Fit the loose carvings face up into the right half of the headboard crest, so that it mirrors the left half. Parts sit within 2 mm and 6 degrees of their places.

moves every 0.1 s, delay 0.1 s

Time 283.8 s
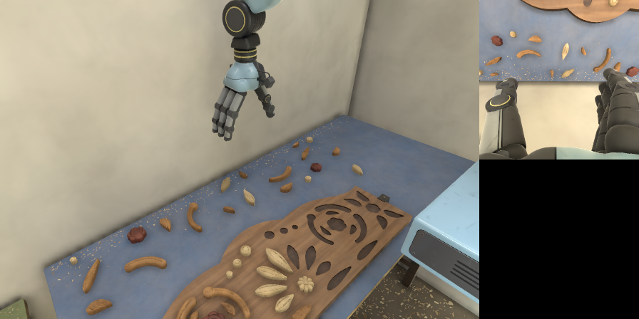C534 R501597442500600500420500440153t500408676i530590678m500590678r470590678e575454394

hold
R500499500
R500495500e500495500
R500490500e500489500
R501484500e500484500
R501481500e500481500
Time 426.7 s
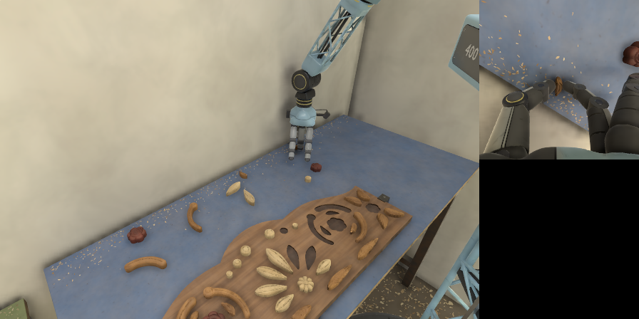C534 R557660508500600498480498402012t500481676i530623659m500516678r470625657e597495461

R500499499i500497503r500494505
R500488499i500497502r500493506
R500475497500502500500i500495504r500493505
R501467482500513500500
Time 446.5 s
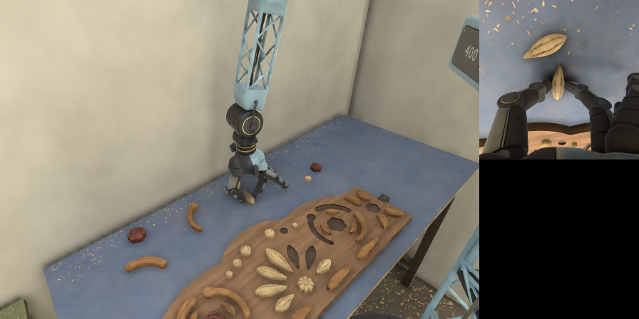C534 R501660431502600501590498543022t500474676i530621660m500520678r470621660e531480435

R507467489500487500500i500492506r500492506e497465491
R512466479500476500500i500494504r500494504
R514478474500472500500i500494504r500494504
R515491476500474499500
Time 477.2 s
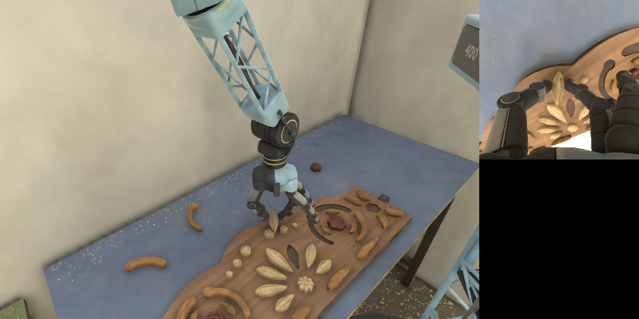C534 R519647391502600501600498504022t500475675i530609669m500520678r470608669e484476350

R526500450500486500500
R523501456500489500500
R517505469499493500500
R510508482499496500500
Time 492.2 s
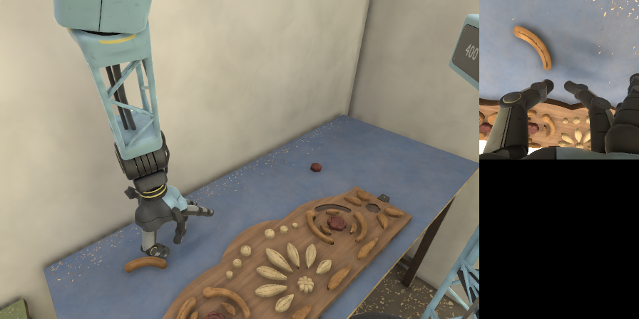C534 R448647369502600503554497584019t500478676i530624657m500520679r470625657e483481318

R492519499500497501500
R500513500
R501504500
hold
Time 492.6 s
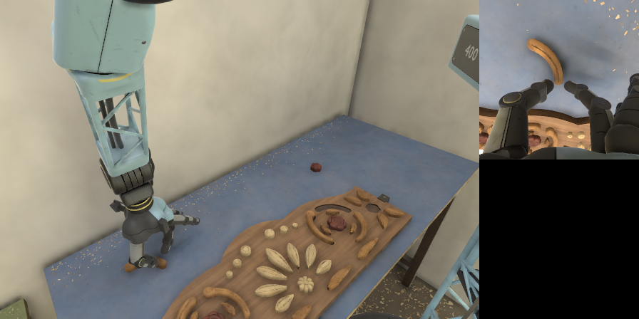C534 R441654367502600502549497587019t500478676i530624657m500520679r470625657e483490317

hold
R500505501t500499500m500502499
R499510501499499500500t500496500m500505499
R500513501
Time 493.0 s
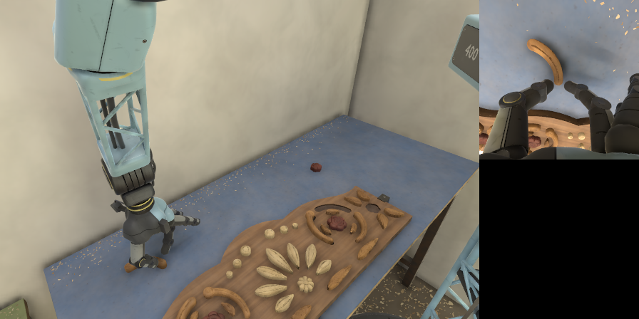C534 R441655368501600502549497587019t500477676i530624657m500520678r470625657e483490317

R500513500m500503500
R500510500
R500506500
R500503500
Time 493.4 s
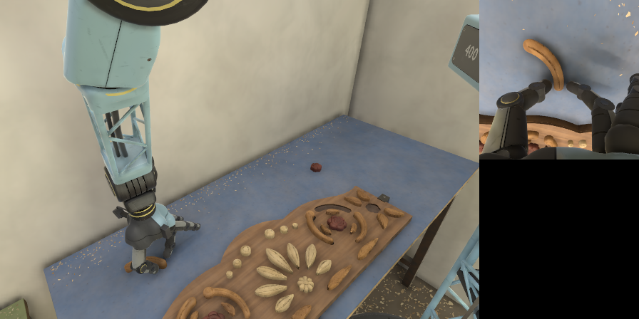C534 R441660368501600502548498588027t500474676i530624657m500524678r470625657e482494319

hold
hold
Rt500501500m500499500
Rt500504500m500496500
hold
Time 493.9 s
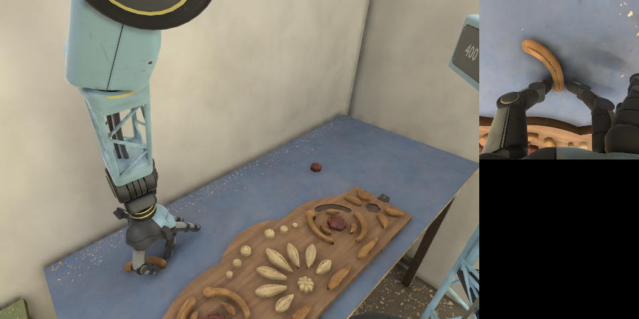C534 R441660368501600501548498588027t500474676i530624657m500524678r470625657e482495320

Rt500504500m500496500
Rt500504500m500496500
Rt500504500m500496500
Rt500501500m500499500
Rt500504499i500497503m500494498r500496503
Rt500507497i500493506m500489495r500493506
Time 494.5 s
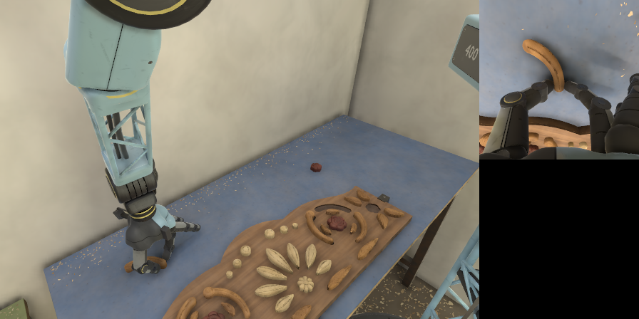C534 R441660368501600501548498588018t500479676i530624657m500519678r470625657e482495320

Rt500508497i500493506m500487495r500493506
R500498500t500509497i500492506m500487495r500492506
R500488500i500492506r500492506
R503476501i500492506r500492506
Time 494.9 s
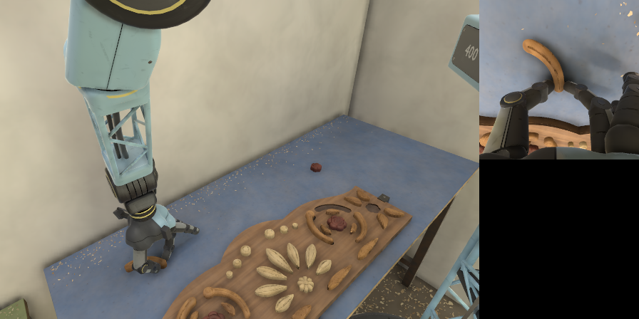C534 R441660368501600501548498588015t500480675i530616664m500518677r470616664e482494320

R516467504i500492505r500492505
R531467509500501500500i500492505r500492505e503457507
R548479514500502500500i500492505r500492505e503460521
R558492516i500492505r500492505e503468537
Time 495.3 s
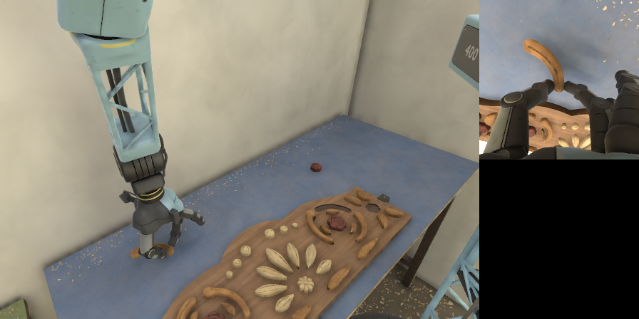C534 R447649369501600502548498587015t500480675i530607670m500518677r470607670e483481321

R559499516500502499500i500492504r500492504e503476546
R555500515500502499500e505480550
R550500513500502499500e505487540
R545500511i500496501r500497501e506491535
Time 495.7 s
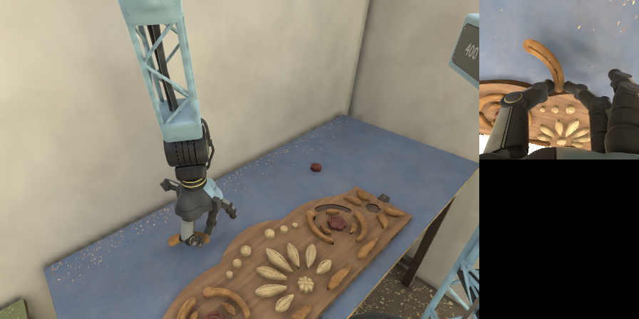C534 R473647378501600502551498586015t500480675i530598675m500518677r470597675e484469339

R540500510499502500500e504496524
R542500511e500504504
R549500513500502499500e496512486
R555500514500502499500e494517481
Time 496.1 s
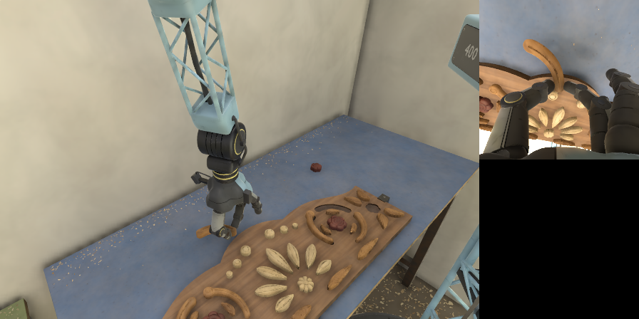C534 R490647383500600501553499585015t500480675i530594676m500518677r470595676e485467349

R560500516500503499500e494522486
R563500518500503500500e495526494
R564500518500503500500e496528501
R564499517501503500500e497528507
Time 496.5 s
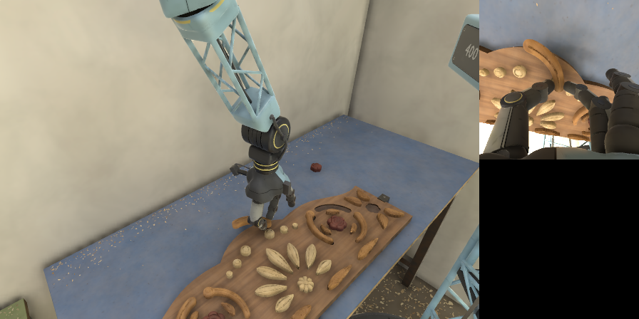C534 R512647389501600501556498583015t500480675i530594676m500518677r470595676e483475343

R564499517501503499500e499532513
R564500517500502499500
R564501517500502499500
R564500517500503500500
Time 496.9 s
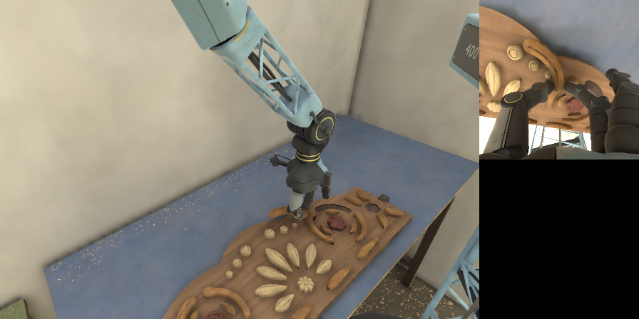C534 R541647399501600502559498580015t500480675i530594676m500518677r470595676e482488348

R564499517500503500500
R562500516500502500500
R556501515
R547502512500501500500
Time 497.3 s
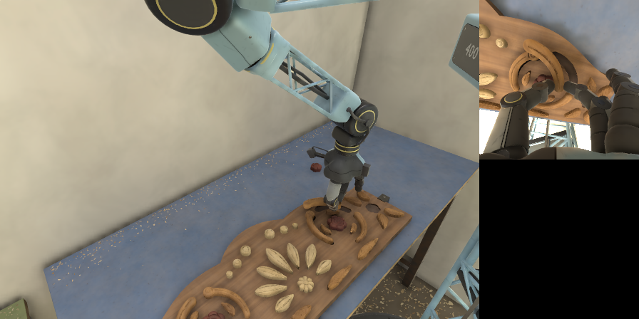C534 R567647407501600502562498578015t500480675i530594676m500518677r470595676e485504363

R533505508
R519507505
R508506502
hold
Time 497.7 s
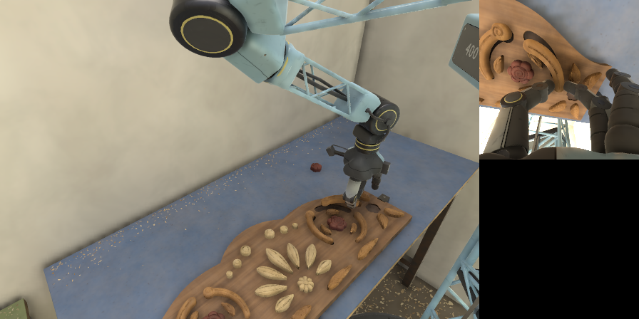C534 R579649410501600502562498578015t500480675i530594676m500518677r470595676e489515373

hold
hold
R493500500501500499500
R487500500502499498500
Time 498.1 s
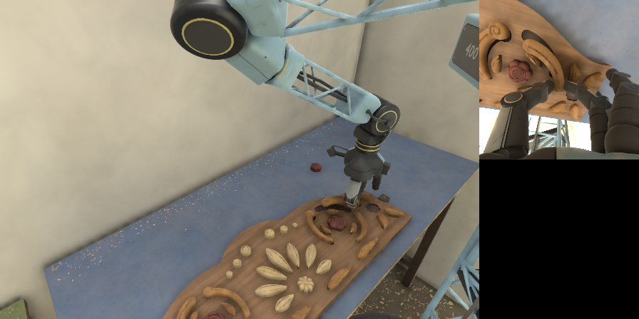C534 R579650410501600502563498578015t500480675i530594676m500518677r470595676e489516374

R486502500502499498500
R490505500
R495508501501500500500
R499510500
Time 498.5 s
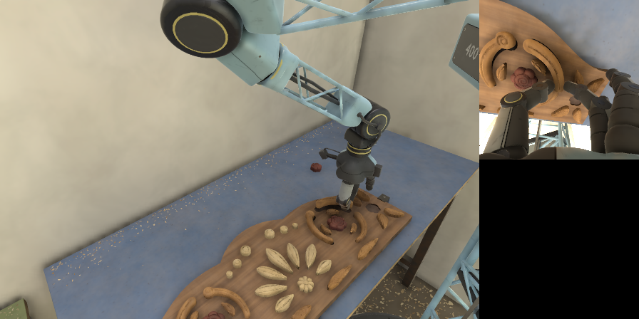C534 R574651410503600504562495578015t500480675i530594676m500518677r470595676e487514368

R500508499
R500506500
hold
hold
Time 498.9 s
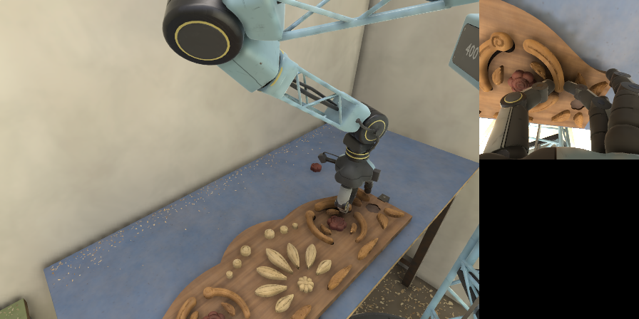C534 R574654410503600505562494578015t500480675i530594676m500518677r470595676e487516368

R500500500
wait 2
R500500499
hold
R501500499
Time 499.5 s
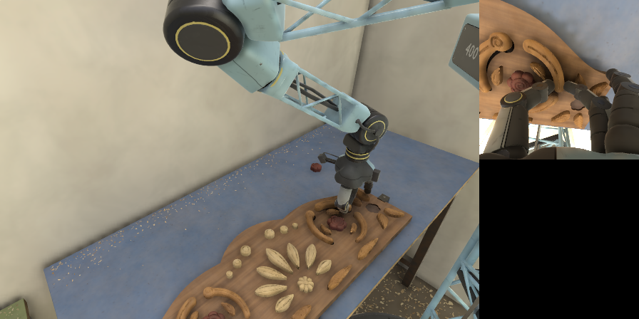C534 R574654410503600505562494578015t500480675i530594676m500518677r470595676e488517368

hold
hold
hold
Rt500505498m500494498
Rt500499500m500499500
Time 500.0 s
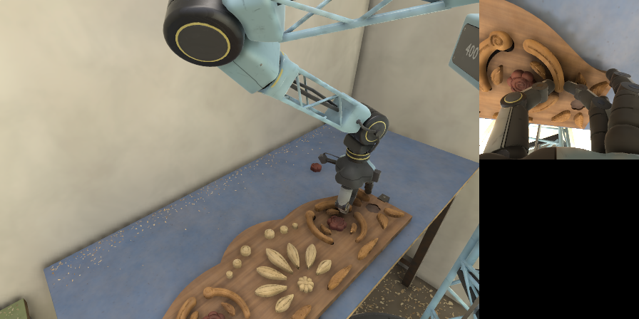C534 R574654410503600505562494578015t500480675i530594676m500518677r470595676e488517368

Rm500501500
Rt500499500
Rt500499500m500501500
Rt500498500i500502499m500501500r500502499
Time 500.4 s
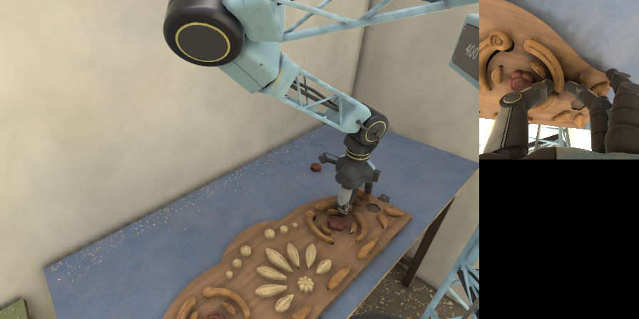C534 R574654410503600505562494578018t500478676i530594676m500520678r470595676e488517368

Rt500497500i500504498m500502500r500504498
Rt500498500i500509496r500508496
Ri500518490r500515491
Rt500499500i500517490m500501500r500516490
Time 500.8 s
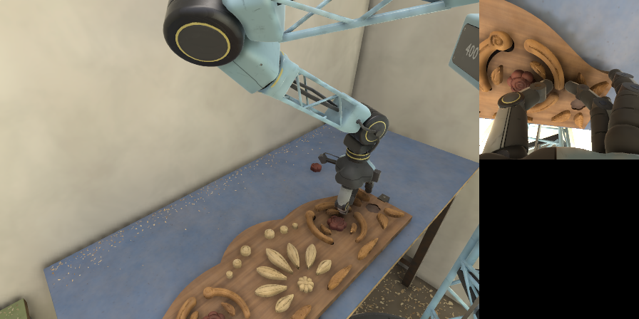C534 R574654410503600505562494578023t500476676i530600673m500521678r470600673e488517368

R500494500i500515490m500501500r500515490
R500483500i500511492r500511493
R491476498501505499500i500508494r500508494e493472492
R477477493503514497500i500506495r500507495
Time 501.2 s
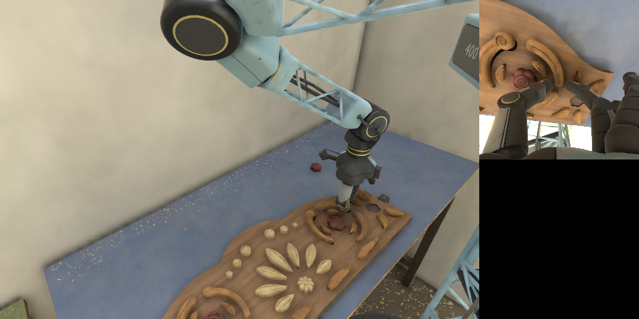C534 R574650410503600505562494578024t500475676i530618662m500522678r470618662e487515368

R464482490504521495500i500505496r500505496
R458490489505526493500
R456498489505528492500r500501499
R456502489504527492500r500502498
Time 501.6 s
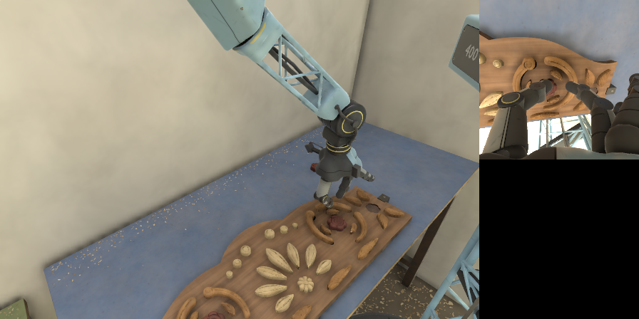C534 R560644406513599509583485554024t500475676i530624657m500522678r470623659e484493362

R457504489503524493500
R464507492502518494500
R479512496500510497500
R493513499499504499500
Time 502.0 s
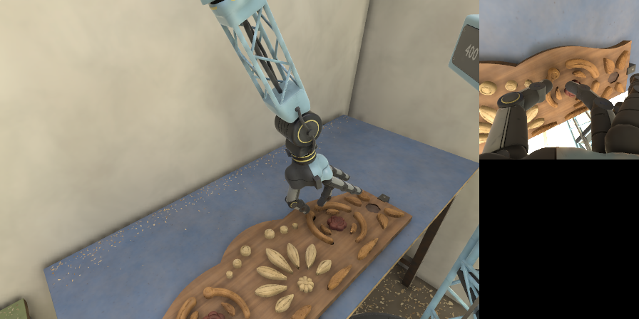C534 R545646401524597508593474526024t500475676i530624657m500522678r470623659e488474371

hold
R500502500
hold
hold
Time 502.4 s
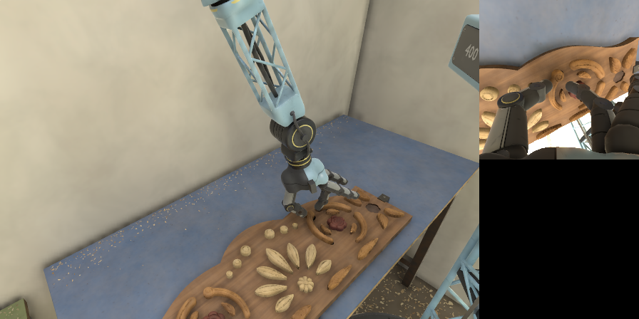C534 R544649401525597506594474524024t500475676i530624657m500522678r470623659e490475376

R499501500
R498502500
R497504501
R498505501
R499506500
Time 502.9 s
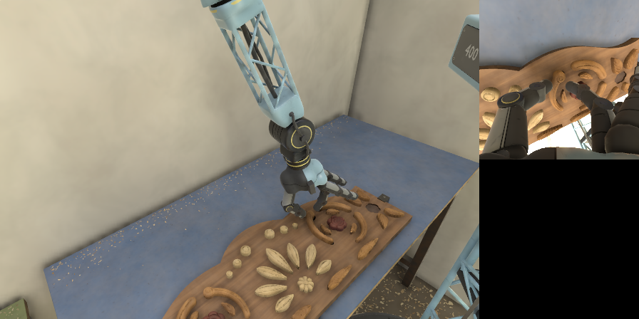C534 R544649401525597506594474524024t500475676i530624657m500522678r470623659e490475377

R500506500
R500506500
R502503500
R503501500
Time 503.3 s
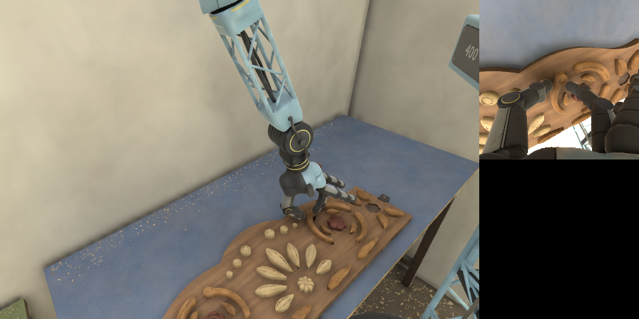C534 R543652401525597506594474524024t500475676i530624657m500522678r470623659e489478377

R504500499
R504500499
R504500499
R504500499
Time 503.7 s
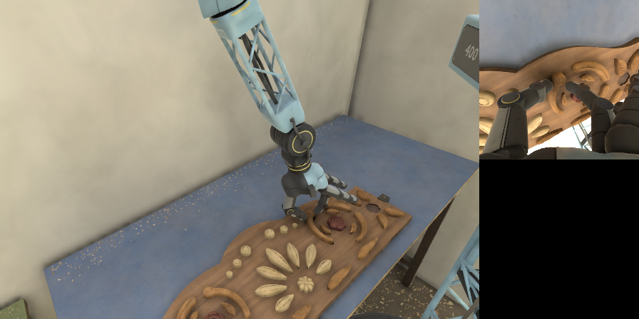C534 R544652401525597506594475524024t500475676i530624657m500522678r470623659e489479376

R503500499
R502499500
R501498500
R500496500
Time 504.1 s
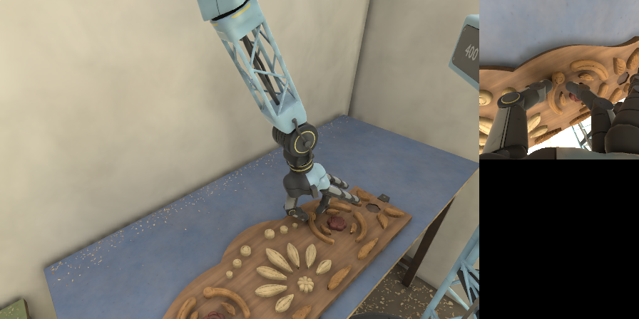C534 R545652401525597506594475525024t500475676i530624657m500522678r470623659e488480375

R499494500
R499493500
R499494501
R499494501
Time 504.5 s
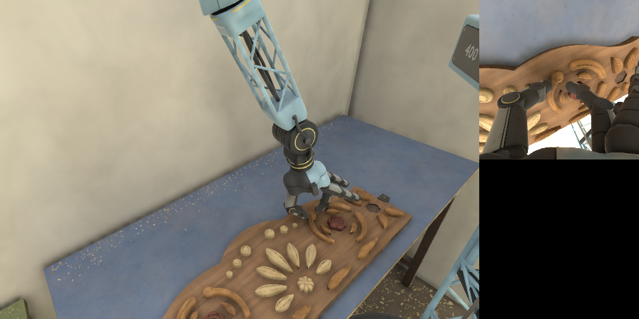C534 R545650401525597506594474524024t500475676i530624657m500522678r470623659e489477375

R499494500
R500494500
R500494500
R499495500
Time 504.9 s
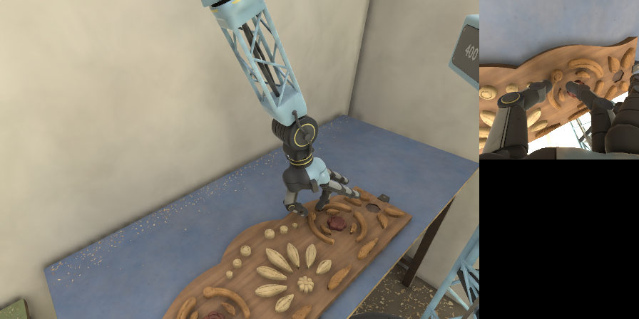C534 R545648401525597506594475525024t500475676i530624657m500522678r470623659e489474375

R499497500
hold
hold
R504500512t500499500m500501500e504499511
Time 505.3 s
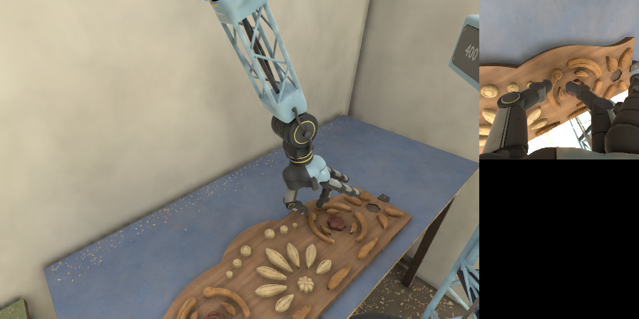C534 R545646401525597506594474524024t500475676i530624657m500522678r470623659e490473376

R508500525500497500500t500495500m500505500e507501518
R514500538500482501500t500492500m500508500e496516496
R516500543499466503500t500489500m500511500e481536464
R514499541498457503500t500491500m500509500e475554445
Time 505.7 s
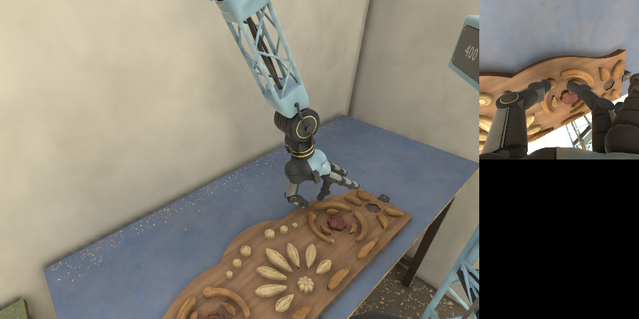C534 R548647410524597508591475533032t500472676i530624657m500526678r470623659e491475379

R512499538498455503500e479562447
R512499536498454503500e488564459
R512499534498454503500e496564473
R511499532497454502500e501560484
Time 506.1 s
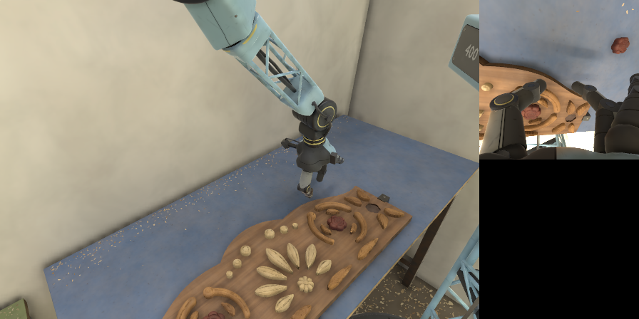C534 R553647427512598515554481582049t500463676i530624657m500535678r470623659e484497361

R511500530497455501500e506557494
R510500530497455501500e510554502
R510501530496455501500e513551509
R511500530496454500500e516548513
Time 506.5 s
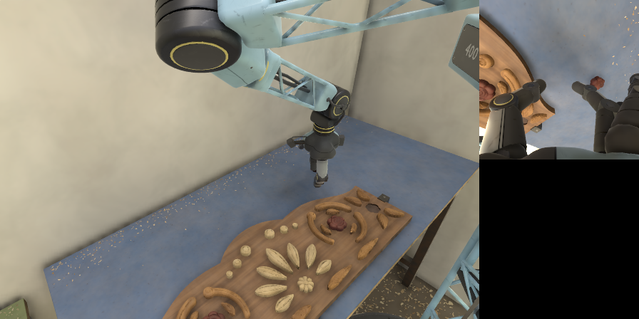C534 R556646440500599514494486599049t500463676i530624657m500535678r470623659e486520358

R510500530497455499500e518544515
R510501529497457499500e518541514
R509501528497459499500e517531519
R510501529498461498500e514512529
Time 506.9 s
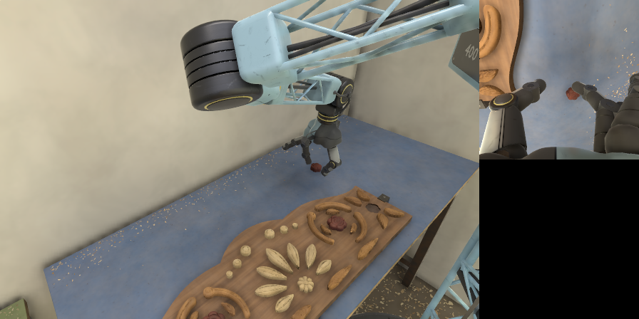C534 R560646452495600507435491575049t500463676i530624657m500535678r470623659e493538364

R510501530498462498500e511495537
R510503532498462497500e512496535
R510508534499461497500e515501533
R509515527500466497500e514504526
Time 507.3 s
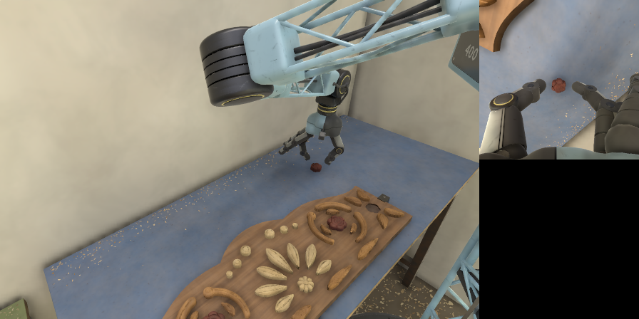C534 R563647464496600501404496529049t500463676i530624657m500535678r470623659e498541378

R505518515500477498500e509500518
R501516504501488499500e503496510
R500508499
R499502499
